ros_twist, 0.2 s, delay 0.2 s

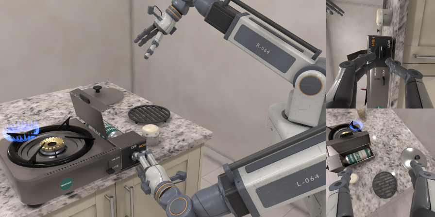R 597 -357 1229, 65 13 -74, 34 -93 13, 126, tips 0 -75 146, 12 74 147, -12 74 147. L 557 0 969, 54 -84 -7, -4 5 -100, 22, tips 0 20 145, 12 -19 147, -12 -19 147. Camera 440 711 1457, 7 -91 -40, -100 -8 2

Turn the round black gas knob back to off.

right_twist: {linear: {x: 0.000, y: 0.000, z: 0.000}, angular: {x: 0.00, y: 0.00, z: 0.00}}
right_gripper: {position: 0.126}
right_thumb: {thumb_x: 0.000, thumb_y: 0.000, thumb_z: 0.000}
right_index: {index_x: 0.000, index_y: 0.000, index_z: 0.000}
right_middle: {middle_x: 0.000, middle_y: 0.000, middle_z: 0.000}
left_twist: {linear: {x: 0.011, y: -0.035, z: -0.001}, angular: {x: 0.01, y: -0.01, z: 0.03}}
left_gripper: {position: 0.022}
left_thumb: {thumb_x: 0.000, thumb_y: 0.000, thumb_z: 0.000}
left_index: {index_x: 0.000, index_y: 0.000, index_z: 0.000}
left_middle: {middle_x: 0.000, middle_y: 0.000, middle_z: 0.000}
